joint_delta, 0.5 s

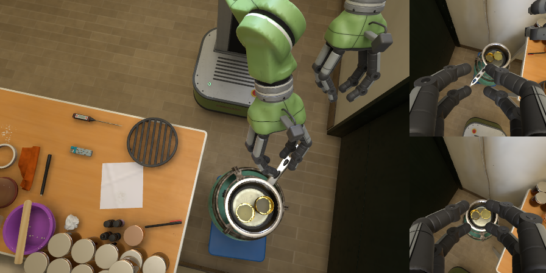R joints -27 22 80 10 26 -86 113, 681 121 1143, 56 32 -77, 49 -87 -1, 20, tips 18 -18 146, 18 18 147, -18 18 147, -18 -18 147. L joints -5 -26 84 88 113 141 -133, 521 212 1165, 59 15 -79, 25 -97 0, 18, tips 18 17 147, 18 -17 146, -18 -17 147, -18 17 147. Torso joints 755. Camera 803 8 1691, -25 -6 -97, -22 98 -1

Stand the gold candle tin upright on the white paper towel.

R500498474550510473511501t500500500i500500500m500500500r500500500 L499500511491496504497501t500500500i500500500m500500500r500500500 T461
